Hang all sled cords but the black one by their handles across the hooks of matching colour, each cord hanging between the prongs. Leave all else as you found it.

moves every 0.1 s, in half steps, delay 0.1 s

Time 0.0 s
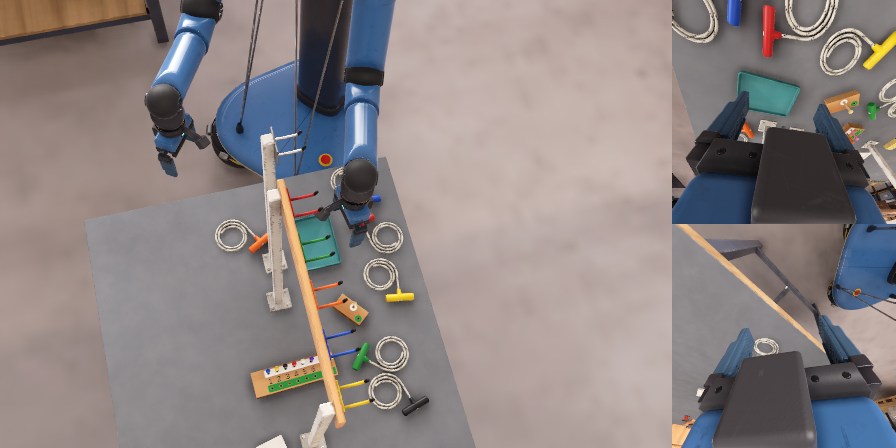C570 R434915443504600492536506593094e445878524 L535921402495599488538491408094e543886486

hold
R497496508 L498500510
R492490520497504499500 L493502526499504498500
R486486531493506495500 L487506546497510495500
R482482540486508489500 L482508562494516492500
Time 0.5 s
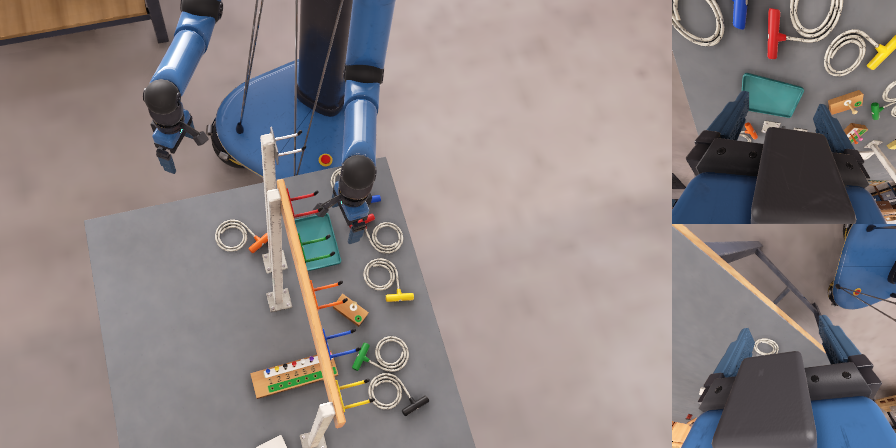C570 R433914446504599491538507592094e445879525 L534922406495599487536490407094e543887488

R475478550480510486500 L477508571491522487500
R474476555479512484500 L474510570491528482500
R475476557478514482500 L471510563493532481500
R475476557477514480500 L468510553494532483500
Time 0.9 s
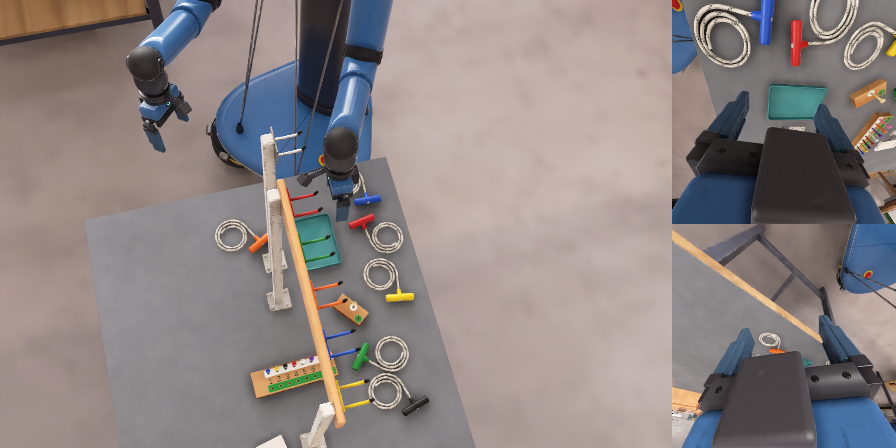C570 R428909457514596475546516587094e444884538 L528924421504598481516481403094e543890504

R475476554478516477500 L465508546496532482500
R476476552478516477500 L462508541497534481500
R478478546481514480500 L460506531497534481500
R480482541488512484500 L455506522497534481500
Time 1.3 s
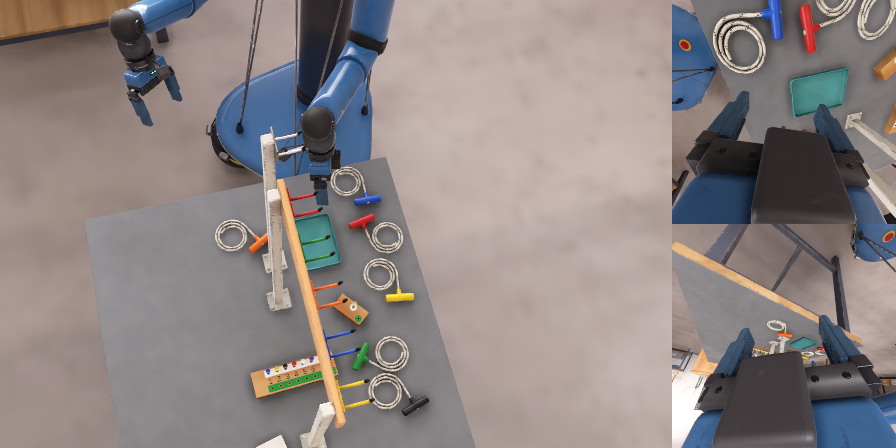C570 R422904469525587457559522578094e445888553 L520926431512596476488477403094e546890514

R484486535492510488500 L448506512498532483500
R487488529496506493500 L442504500499532480500
R493492517500504496500 L437504484498532479500
L432502471498530479500
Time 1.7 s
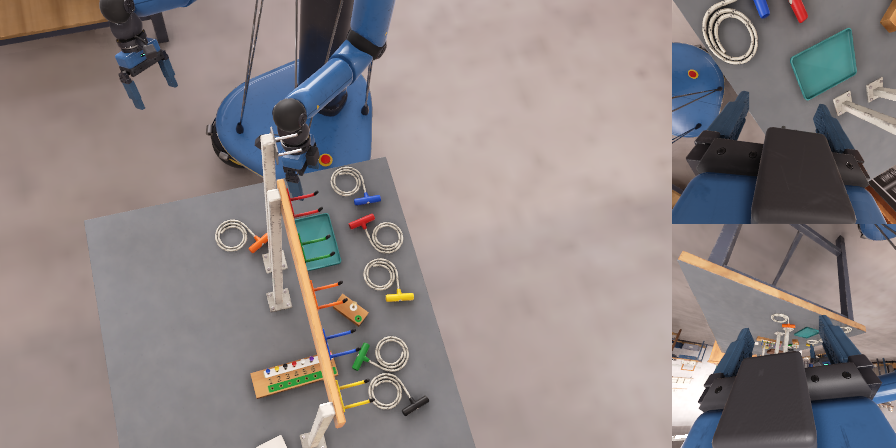C570 R419901476528582450566521572094e447889560 L509927432520593470461479410094e545890512

R498500501 L430500457497528477500
L425498443498526472500
R500500500 L428498435498526472500
L431498431498526472500
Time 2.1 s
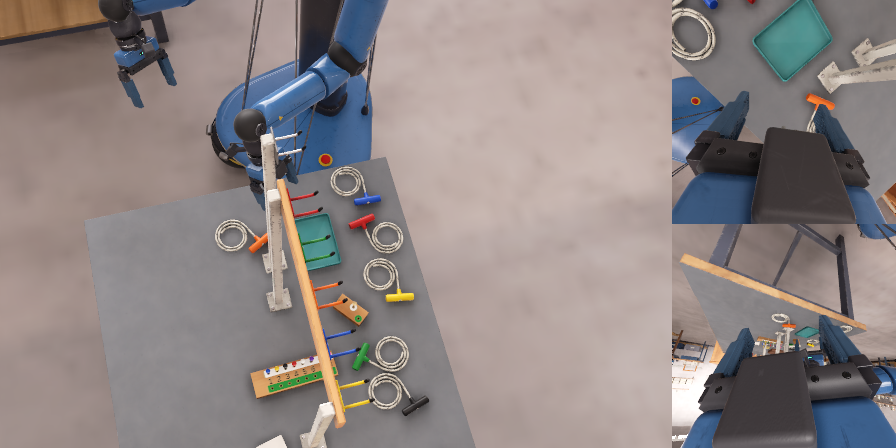C570 R419900476529582451566520572094e447889560 L493927421531588463440488421094e533888500

L438506432499522476500
L449516438501516484500
L469524451501512493500
L489526468501508497500
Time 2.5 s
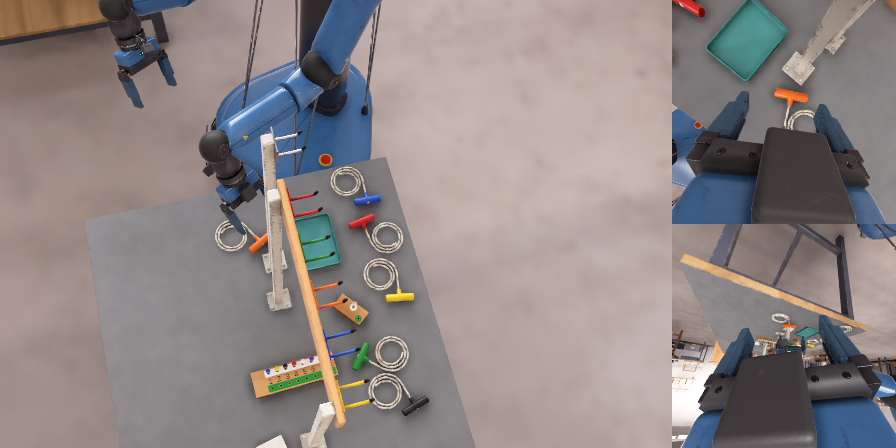C570 R419901476529582451566520572094e447889560 L480929407539582458428499431094e518882487

L499520485
hold
hold
hold
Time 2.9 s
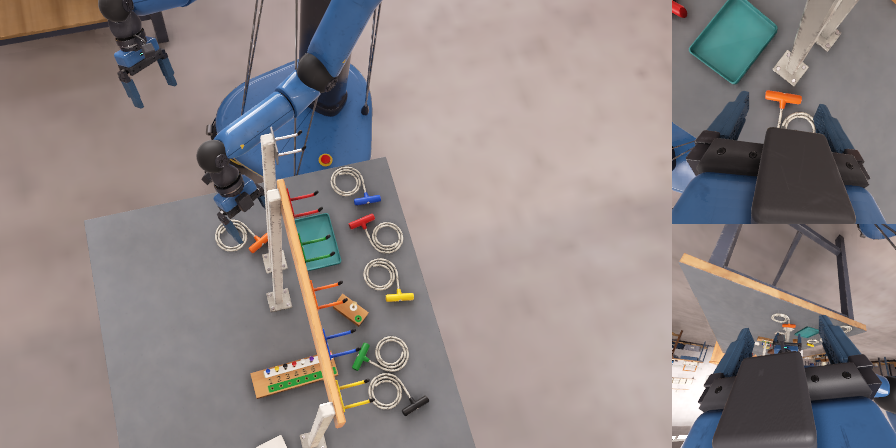C570 R419900476529582451566520572094e447889560 L480933404539582458426500432094e515880484

L502502499
L504512494
L508524489500498500500
L511534486498494501500
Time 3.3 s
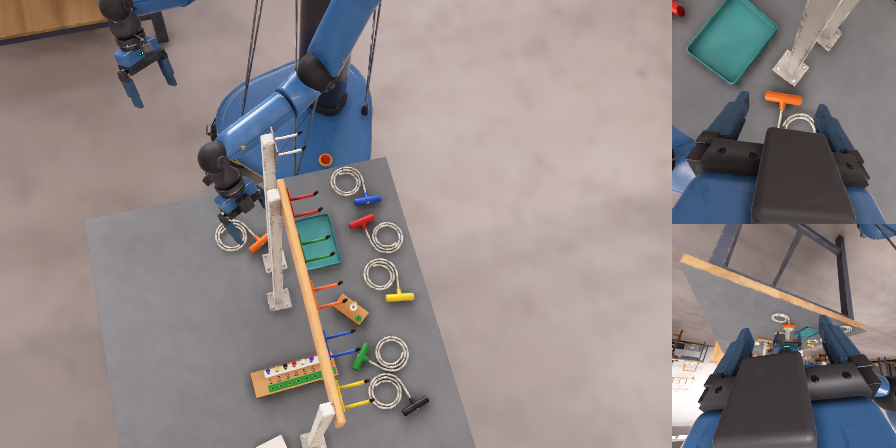C570 R419901476529582451566520572094e447889560 L480935403539582458426500432094e515880483

L514544482496492502500
L514546482498496501500
L513542485502502499500
L510530488502504499500
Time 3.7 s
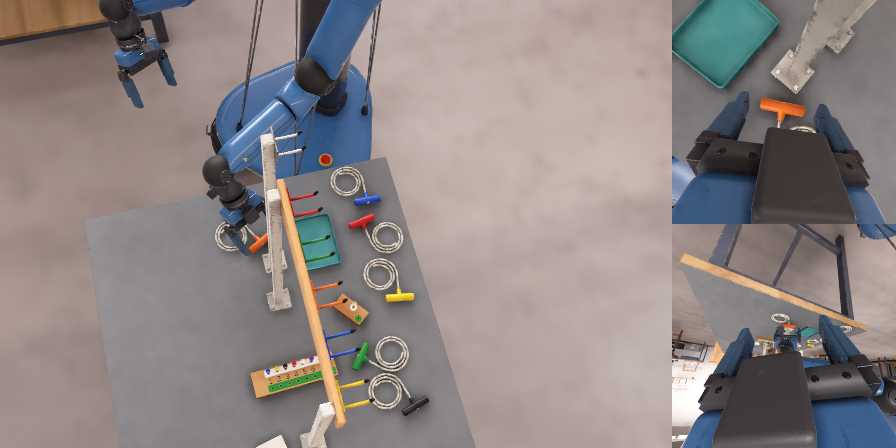C570 R419900476529582451566520572094e447889560 L483944400540582458429499430094e514879480

L507522492502504499500
L504512498
hold
hold
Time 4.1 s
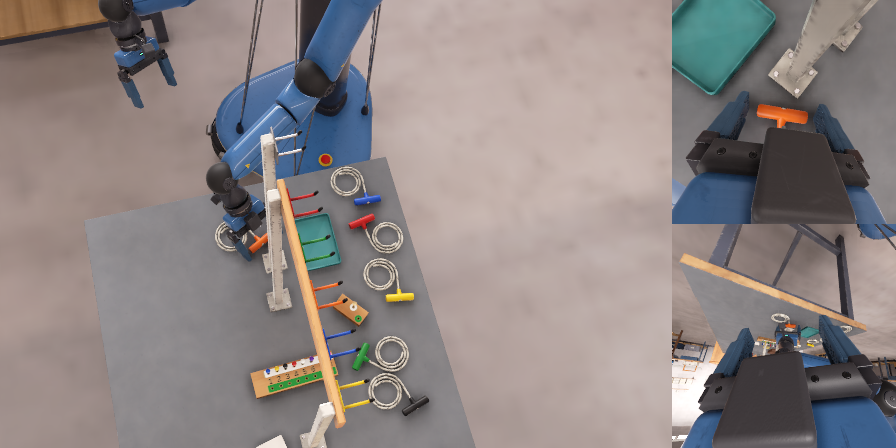C570 R419900476529582451566520572094e447889560 L484948398540582458428500431094e514878478

L500500500500500500464
hold
hold
hold
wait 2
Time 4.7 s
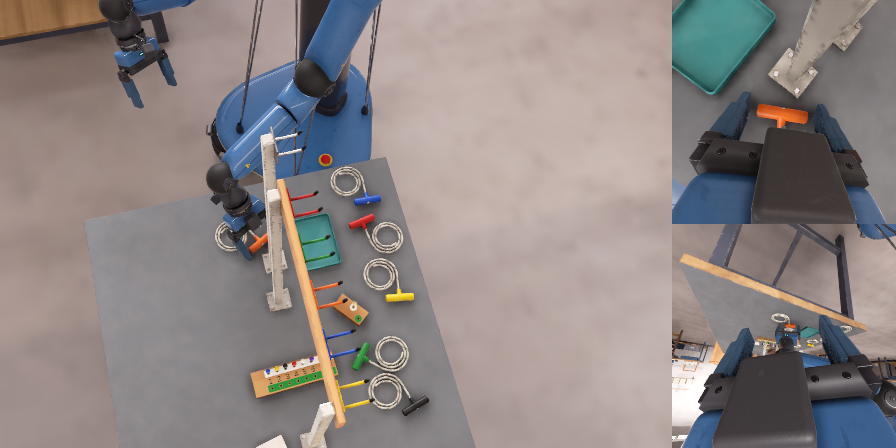C570 R419901476529582451566520572094e447889560 L484948398540582458427500431083e514878478

hold
hold
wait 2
L500484500499496503500
L500466500497494504500
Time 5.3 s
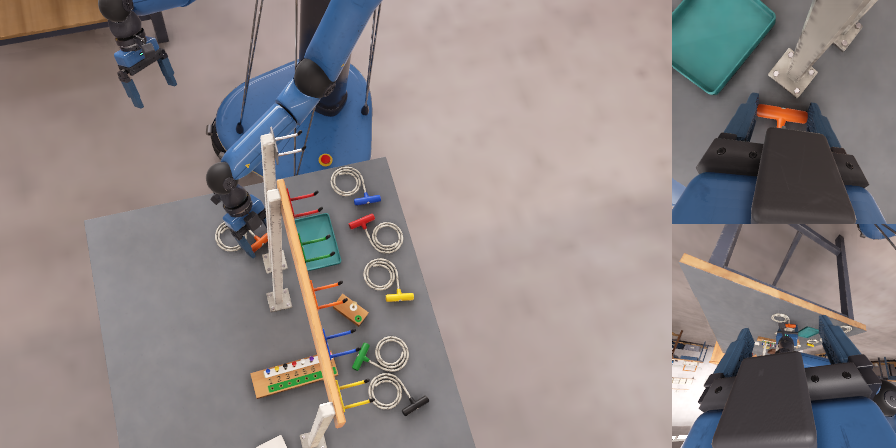C570 R419901476529582451566520572094e447889560 L484948398540582458427500431069e514878478

L501448502495490504500
L499432503494490505500
L495414503492494506500
L493402504491500504500
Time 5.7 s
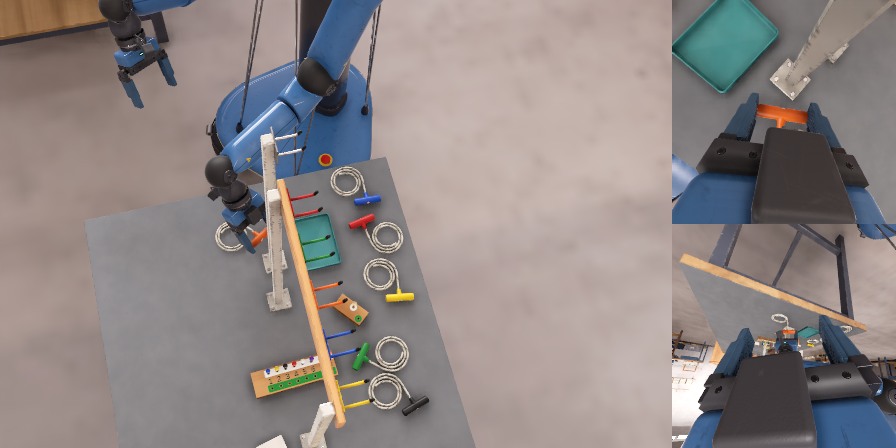C570 R419901476529582451566520572094e447889560 L484938398539582458432495427069e516879481

L488392503490510503500
L486388503488520499500
L485388501487528495500
L483388502485530496500
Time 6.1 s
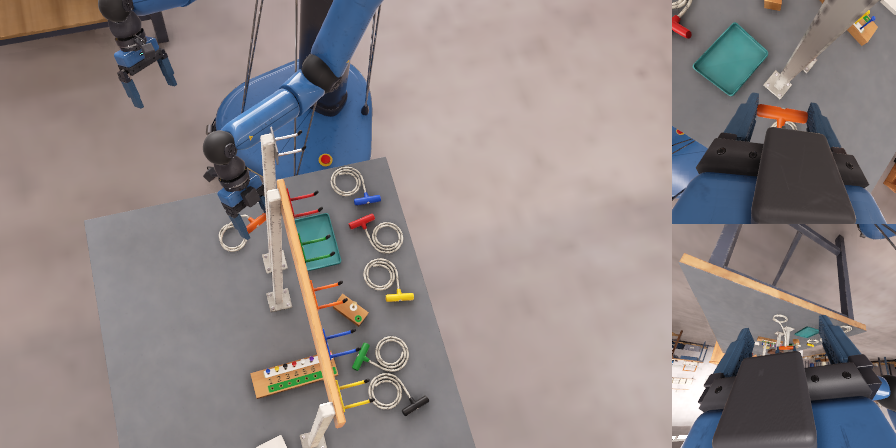C570 R419901476529582451566520572094e447889560 L482915399533580449427488433069e518882484

L481388503483532497500
L483386502481532498500
L482386500479532499500
L480388501479534499500
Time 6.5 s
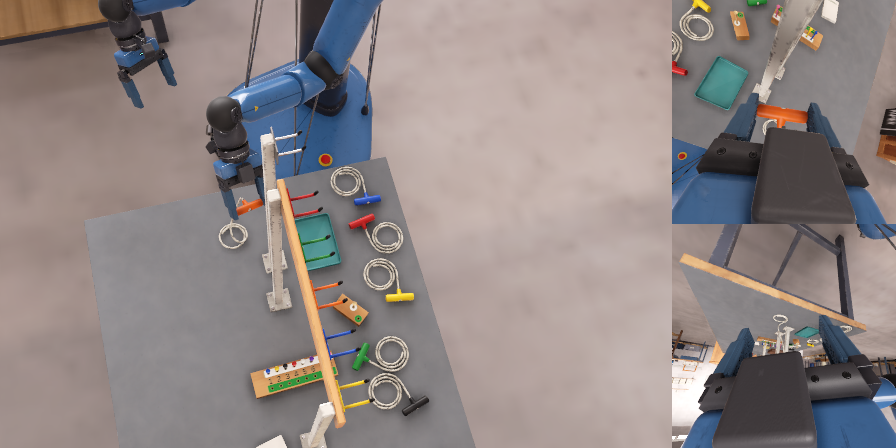C570 R419901476529582451566520572094e447889560 L478890400521572434413482454069e519883487

L480392501479534499500
L482394500478532500500
L482396500479532502500
L483398502479532502500
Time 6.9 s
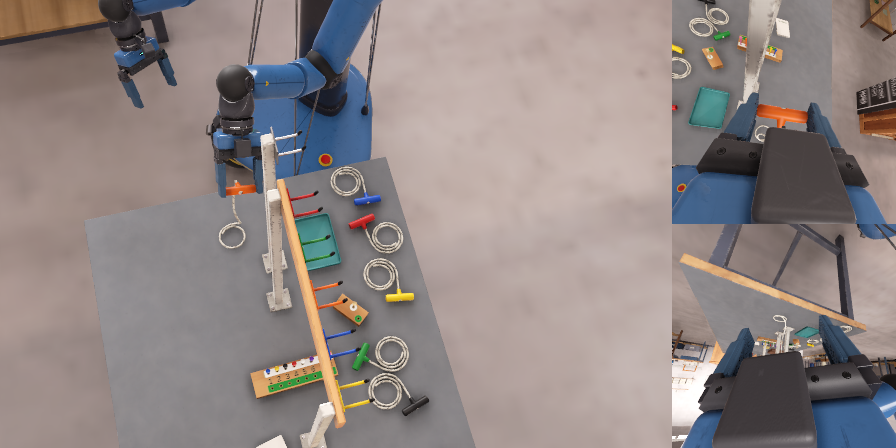C570 R419900476529582451566520572094e447889560 L474866400502560420405477480069e518883487

L483402502479532502500
L484406503479532502500
L482408504479532502500
L482410504479532502500
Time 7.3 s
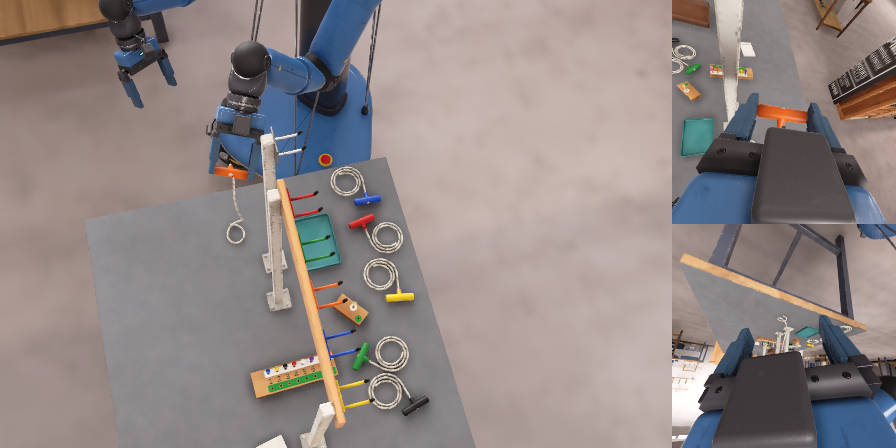C570 R419900476529582451566520572094e447889560 L470845401481547414404475508069e516881484

L481414507479532502500
L482418509479532502500
L480420510478532500500
L481422511477530498500
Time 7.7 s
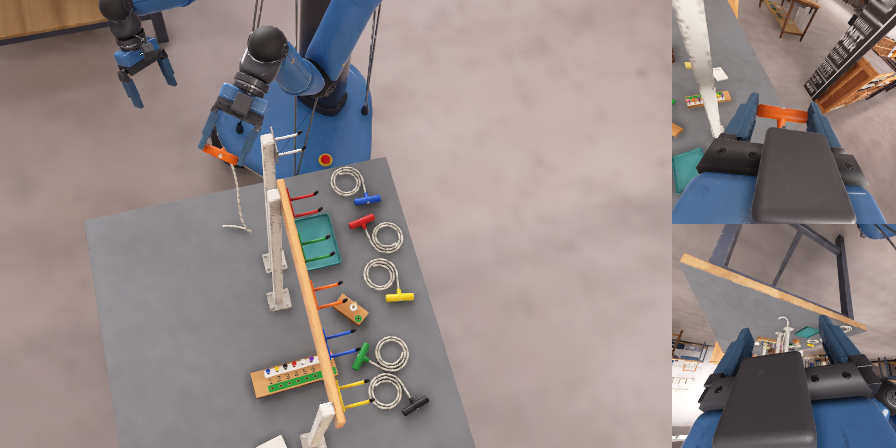C570 R419901476529582451566520572094e447889560 L466826402459533415409478535069e514878478

L478424513474528497500
L476426514474528497500
L470424517476528496500
L463422520477524498500
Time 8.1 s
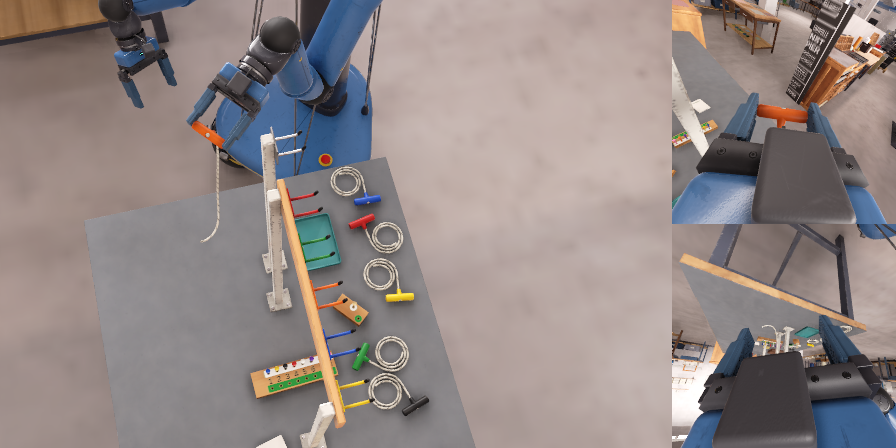C570 R419900476529582451566520572094e447889560 L461809405442518421419488557069e512874471

L459434520481516498500
L456450519487510497500
L462468514495506498500
L472482511497502499500
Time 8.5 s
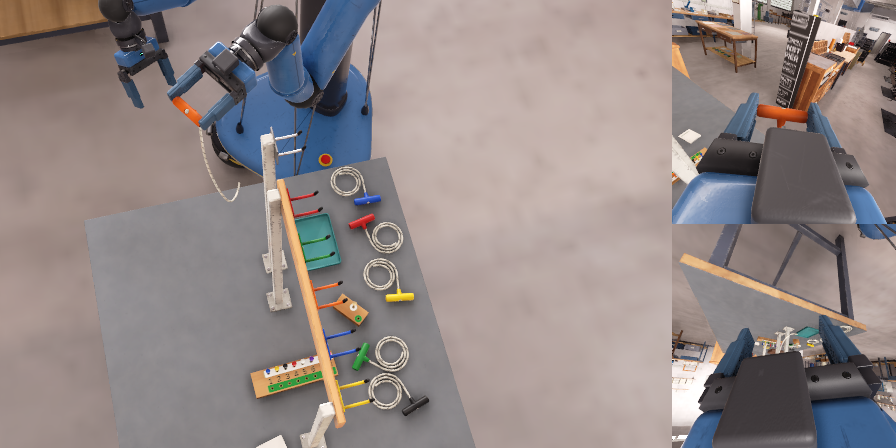C570 R419901476529582451566520572094e447889560 L452795409432509427427499568069e505867466

L486492507
hold
hold
hold
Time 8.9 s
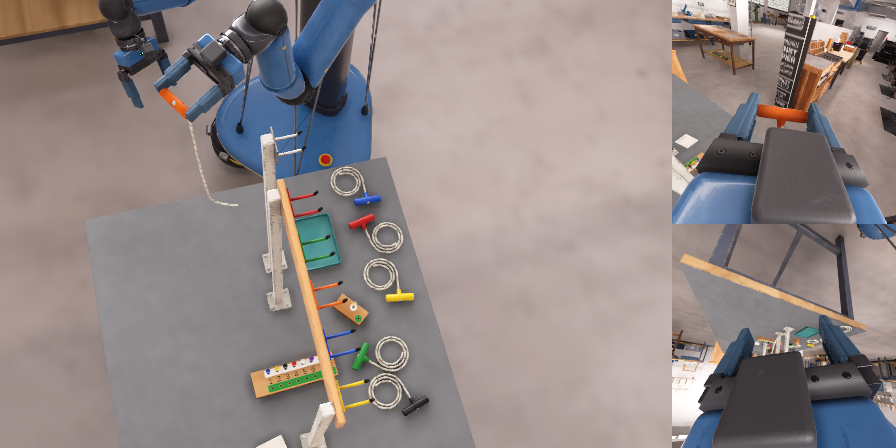C570 R419901476529582451566520572094e447889560 L448792410431509428428500569069e501865466

hold
hold
B498503499
B494508497
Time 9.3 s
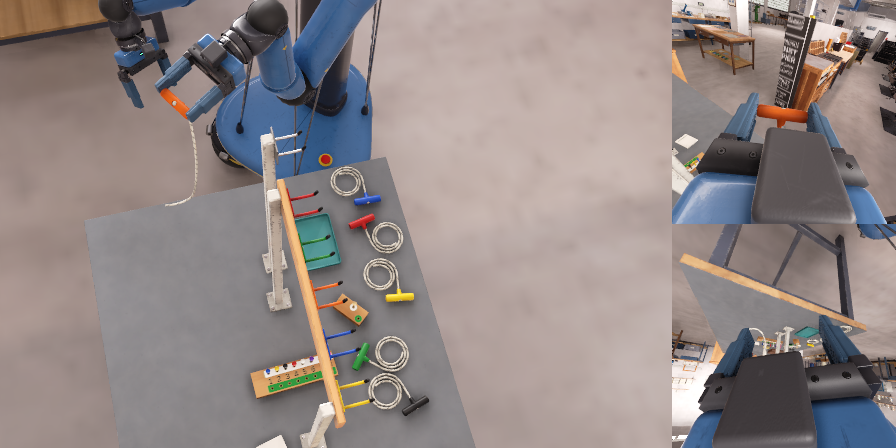C570 R419901476529582451566520572094e447889560 L449792410431509428428500569069e502865466

B490514496
B487519495
B485523493
B482527491
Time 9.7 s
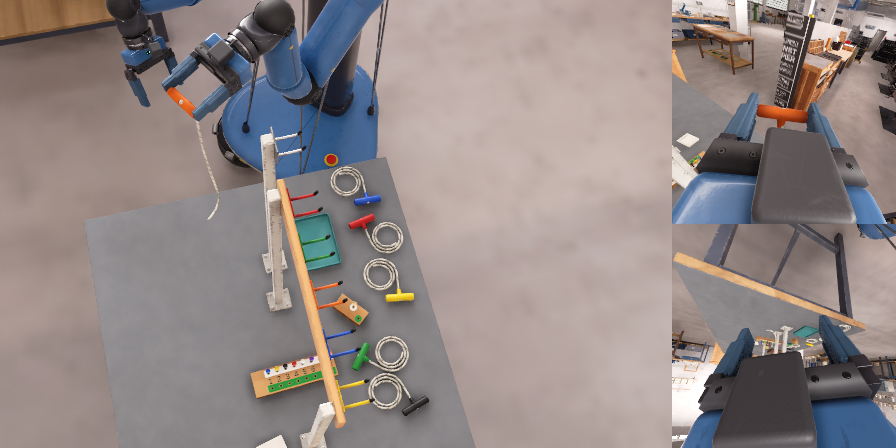C570 R424901477528582450567520571094e453889561 L453793411431509429428500570069e507865466

B479531490
B476535489
B474538488
B472541487
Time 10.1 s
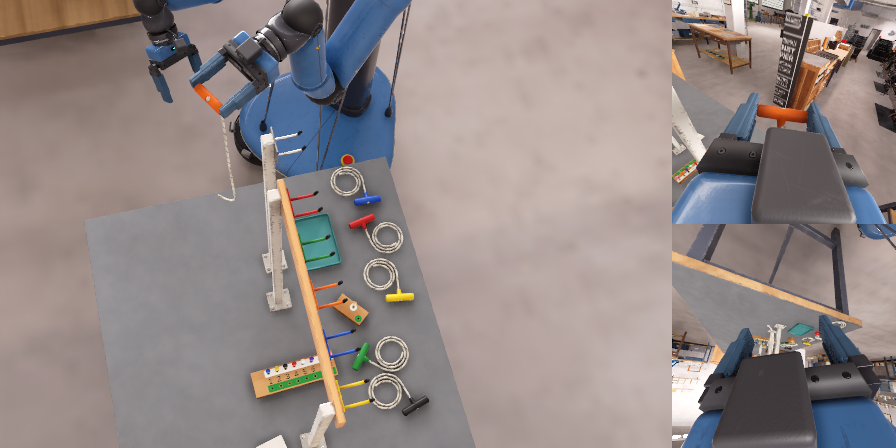C570 R438901480527582449569520569094e470889563 L465793414428509431431500572069e521865467

B471543487
B470544486
B470545486
B469546485
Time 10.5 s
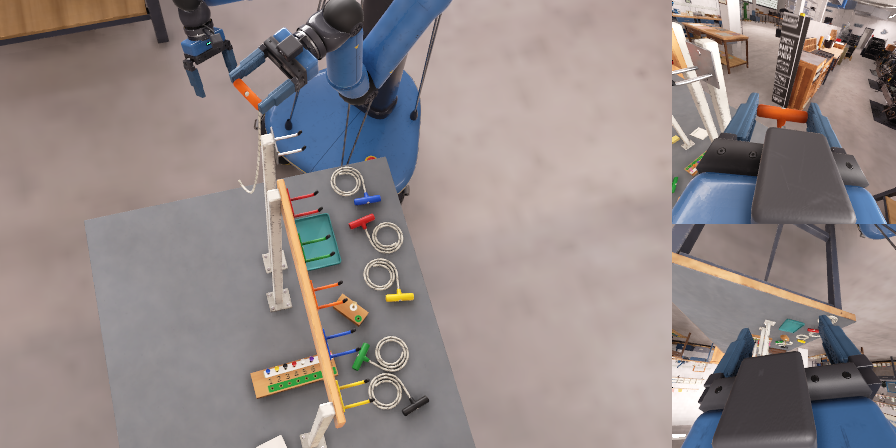C570 R458900484524582448572520566094e492889566 L482792416426509434433500575069e540865467

B469546485
B470545486
B471543487
B472541487
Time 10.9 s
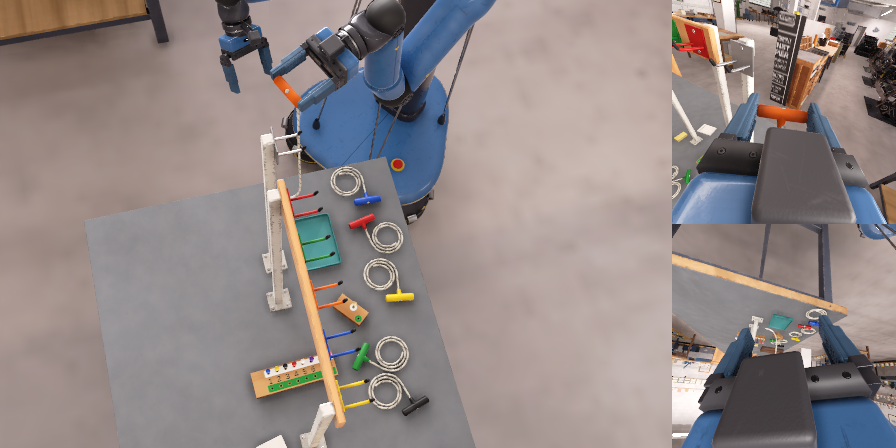C570 R479900487522582447575520563094e517889567 L500792418423509437437500578069e560865467

B474539488
B476536489
B478532489
B481528491
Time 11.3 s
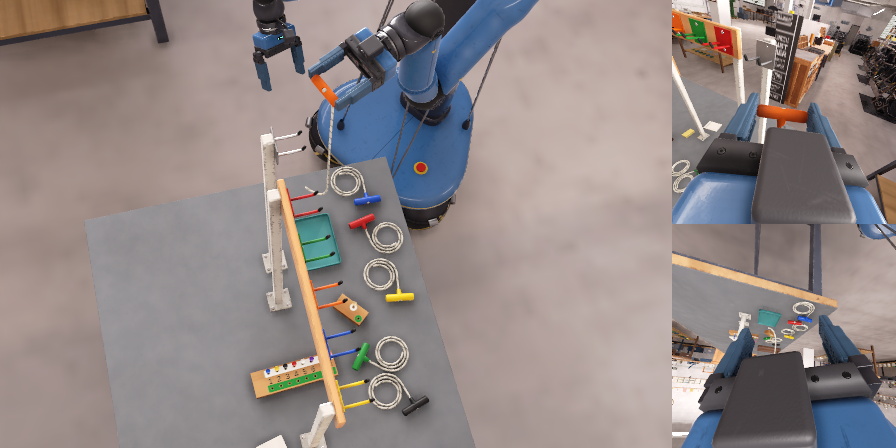C570 R497900489520582447577520560094e538889567 L516792419420509440440500580069e577865466

B484524493
B486520494
B489515495
B493510497
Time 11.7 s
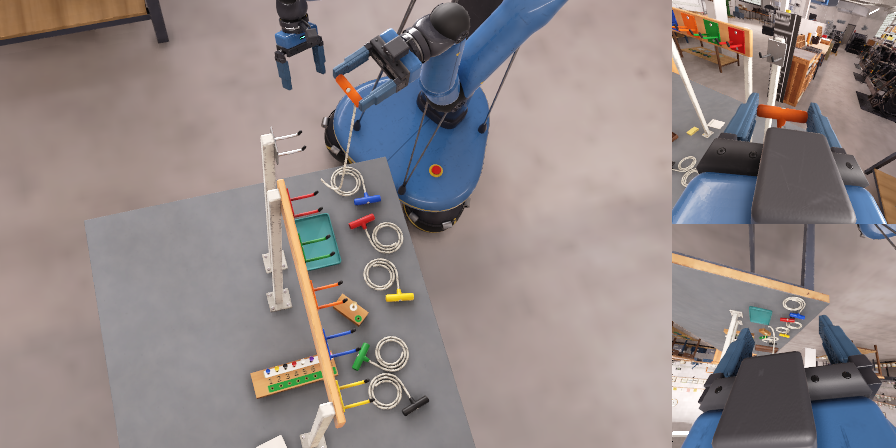C570 R509900490519582446578521558094e552889567 L526792420419509442442500581069e588865465

hold
B501504498
B504510496
B508520493
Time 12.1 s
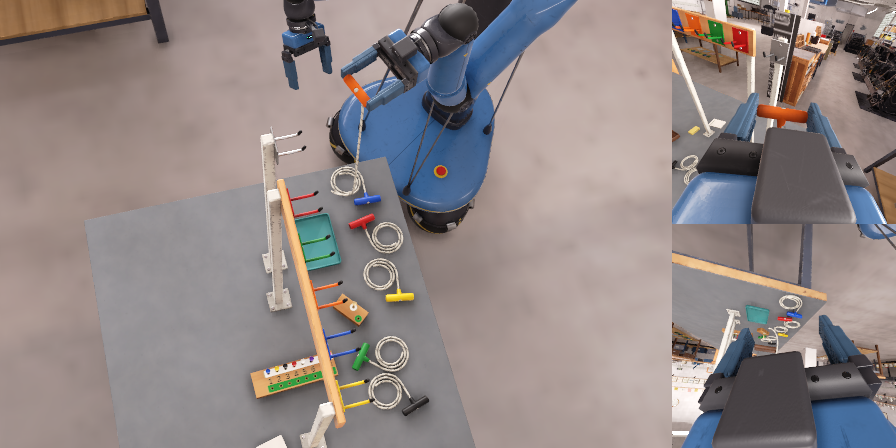C570 R512900490518582446579521558094e555889567 L528792420419509443442500582069e591865464

B512529490
B515538487
B518545484
B520551482
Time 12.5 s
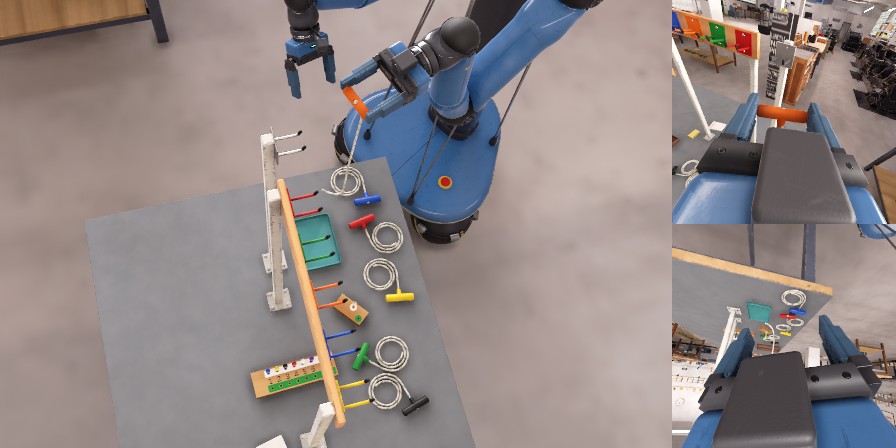C570 R515900482517582445581520555094e561889557 L529792412417509445445500583069e594865453

B522556480
B524559479
B526561478
B526562478
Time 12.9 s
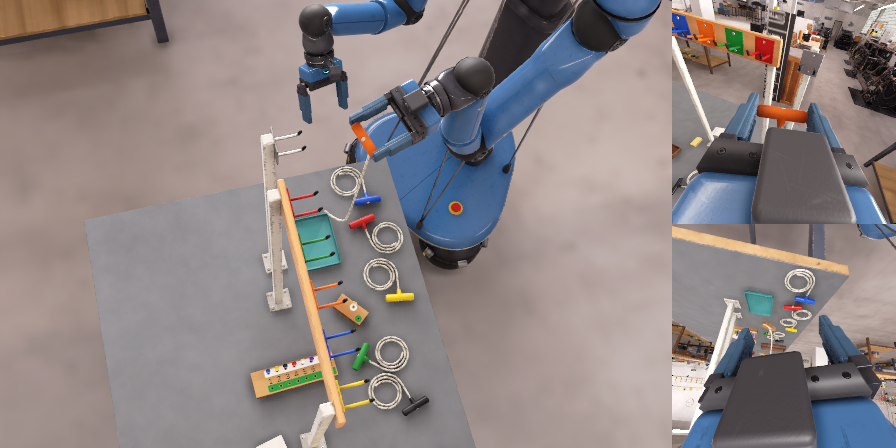C570 R522900464514582444584520551094e572889537 L532792393414509450450500587069e599865431

B525562478
B524559479
B522555481
B520550482
